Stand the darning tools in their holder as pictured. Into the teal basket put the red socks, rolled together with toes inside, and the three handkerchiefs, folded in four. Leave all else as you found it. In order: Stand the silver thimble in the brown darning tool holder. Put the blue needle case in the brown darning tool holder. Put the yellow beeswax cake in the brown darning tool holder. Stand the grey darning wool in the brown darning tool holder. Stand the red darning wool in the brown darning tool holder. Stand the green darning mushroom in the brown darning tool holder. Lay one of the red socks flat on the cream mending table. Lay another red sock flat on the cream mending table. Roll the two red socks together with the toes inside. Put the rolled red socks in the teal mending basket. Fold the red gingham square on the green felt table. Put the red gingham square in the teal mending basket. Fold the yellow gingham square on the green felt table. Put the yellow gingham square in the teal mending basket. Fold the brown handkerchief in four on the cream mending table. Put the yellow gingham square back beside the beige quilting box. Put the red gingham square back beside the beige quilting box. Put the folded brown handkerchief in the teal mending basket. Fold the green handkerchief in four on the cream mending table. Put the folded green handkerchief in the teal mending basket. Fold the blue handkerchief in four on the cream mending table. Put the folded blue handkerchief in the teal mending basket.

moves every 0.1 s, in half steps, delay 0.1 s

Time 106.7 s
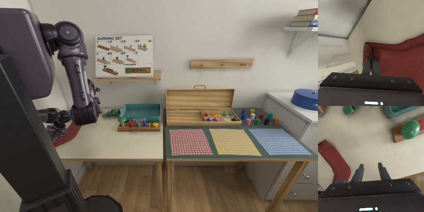C528 R387629464500600500597500474042e424575381 L317664431446578468554561558005e309576380

hold
hold
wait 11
L503498501503502494514
L506496503508502486517
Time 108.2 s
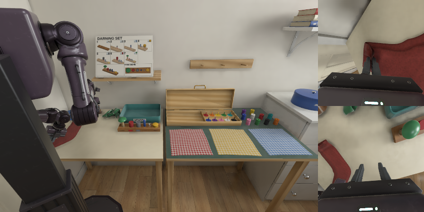C528 R387629464500600500597500474042e424575381 L317664430446578468554561558005e309576380

L509496504514502476500
L509498507517504469500
L512500509518504468500
L517502513518504468500
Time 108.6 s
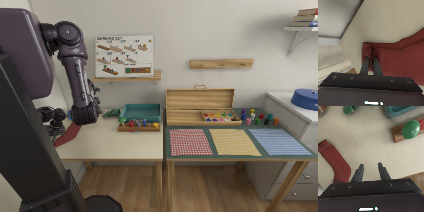C528 R387629464500600500597500474042e424575381 L319663432460589477565545561019e304578371

L518502515516502472500
L519500517514502476500
L522500517512500477500
L521498516513500478500
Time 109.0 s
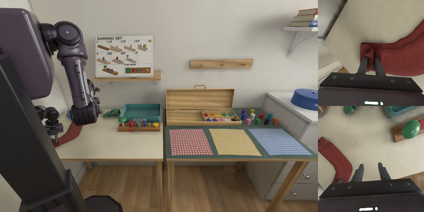C528 R387629463500600500597500474042e424575381 L323664435479597489574523564022e303580364

L519486512512500481500
L514474508509500483500
L507464508509494488500
L501458506510490494500
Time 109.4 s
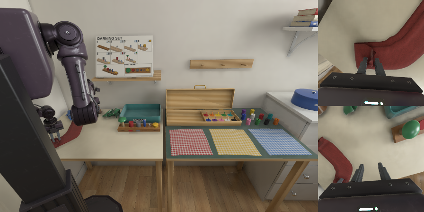C528 R387629464500600500597500474042e424575381 L327661439494600497576506565022e305580359

L496452509510484497500
L491446517511482496500
L486440524512480493500
L483438531514478492500
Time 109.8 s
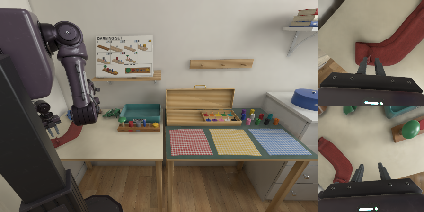C528 R387629463500600500597500474042e424575381 L326651441499600505568497573022e308581353

L478436538517476493500
L474436543517474493500
L472436547517474493500
L469438551517474493500e514502524
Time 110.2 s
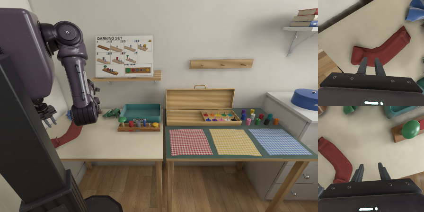C528 R387629463500600500597500474042e424575381 L321637450503599516553485583022e313581352

L467440554518474492500
L466440557518474492500
L466444557517474493500
L465446555517474493500
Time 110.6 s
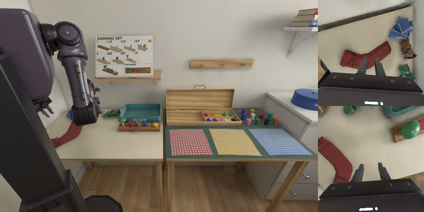C528 R387629464500600500597500474042e424575381 L314624462505595530535470589022e317581358

L466450553517476493500
L468454549517478493500
L469458546515478494500
L472462542513480495500
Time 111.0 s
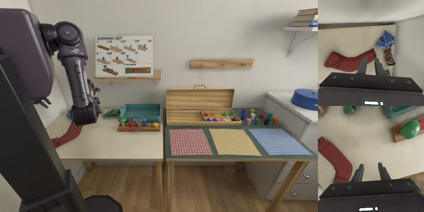C528 R387629464500600500597500474042e424575381 L307613474504591542516458589022e318581365

L476466538511484496500
L481472530510486497500
L489484516
L497494502502498499500
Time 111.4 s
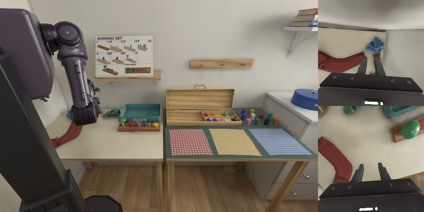C528 R387629464500600500597500474042e424575381 L301606483501587549502451587022e316580370

hold
hold
hold
hold
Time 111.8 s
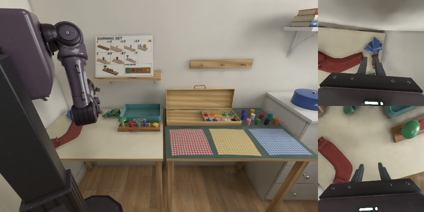C528 R387629463500600500597500474042e424575381 L301605483501587550501450587022e316580370

R482506490500492500500
R463512480500484500526
R451518476501478502500
R444520475501476502500
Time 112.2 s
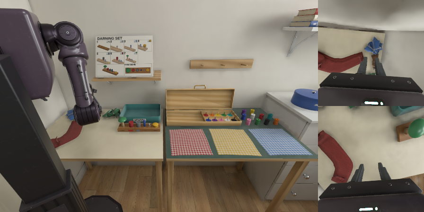C528 R382631461500600500598500482042e426575382 L301605484501587550501450587022e316580370

R436522470500472500500
R430522467500470500500
R426524465501468502500
R423526464501466502500
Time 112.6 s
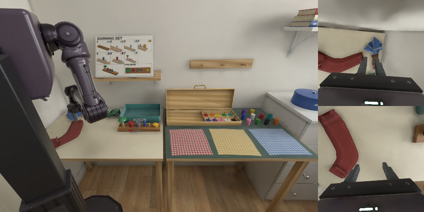C528 R367636455500600500600500504068e430577389 L301605484501587550501450587022e316580370

R420528463500466500500
R419528462498466501500
R419526462499466503500
R422526462501466502500
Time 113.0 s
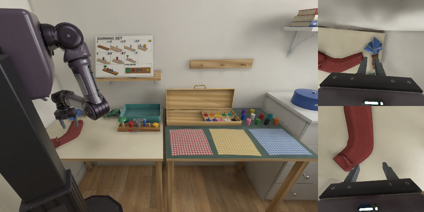C528 R350642447500600500595500530068e428580400 L301605484501587550501450587022e316580370

R426524465500468500500
R429524466498468501500
R432522468499470503500
R440520473501474502500
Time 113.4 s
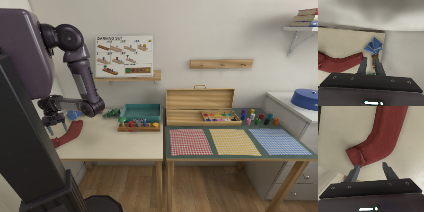C528 R333648440500600500585500552068e419581409 L301605483501587550501450587022e316580370

R449516477501478502500 L502498499
R460512479498482501500
R478506487498490501500
R492502495
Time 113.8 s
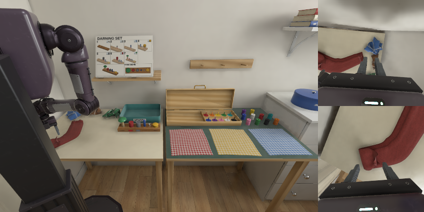C528 R323652435500600500576500565068e410581413 L301605484501587550501450587022e316580370

hold
hold
R496506493503496498468
R489516486508494493500
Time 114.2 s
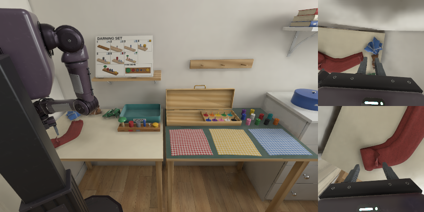C528 R322652435500600500576500565068e409581414 L301605484501587550501450587022e316580370

R486524485510492489500
R486530485510490489500
R491536489512488488500
R496538493512488488500
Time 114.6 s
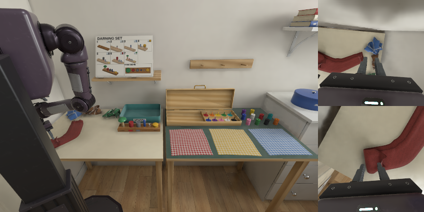C528 R319658432507599508570489570036e403580419 L300605484501587550501450587022e316580370

R500534500511490491500
R504526502508492493500
R505514501
R503504501502498499500
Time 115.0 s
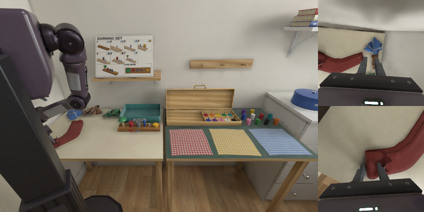C528 R319665432513598516564479574036e396578423 L300605484501587550501450587022e316580370

hold
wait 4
R503500498
hold
hold
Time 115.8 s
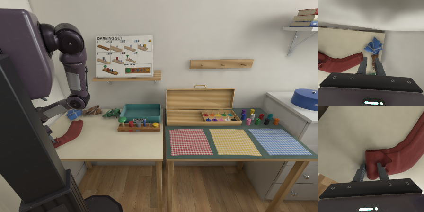C528 R319666432513598516564479574036e396578423 L301605484501587550501450587022e316580370

hold
R506498503500500500491
R509498507500500500481
R509498507
R509498507500500500464
